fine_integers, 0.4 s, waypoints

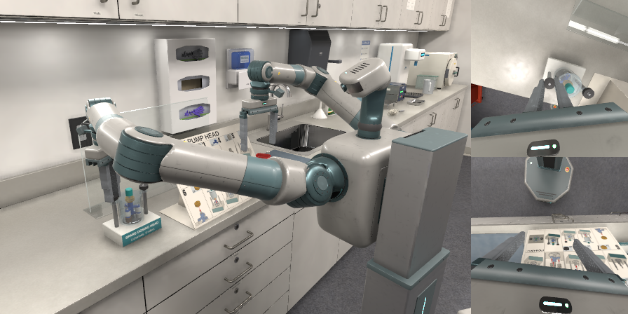R 435 79 235, 0 0 -100, 0 100 0, 128. L 513 599 153, 0 -1 -100, 58 -82 0, 26. Base. Camera -454 902 615, 73 -59 -34, -63 -78 0
43473,7930,23481,-4,-31392,31,12800,51339,59947,15320,29890,9518,-58,2614,0,0,0

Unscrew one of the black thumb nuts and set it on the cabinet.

43479,7920,23479,-4,-31402,12,12800,51331,59898,15372,20805,23498,-10,2059,0,-3,-1
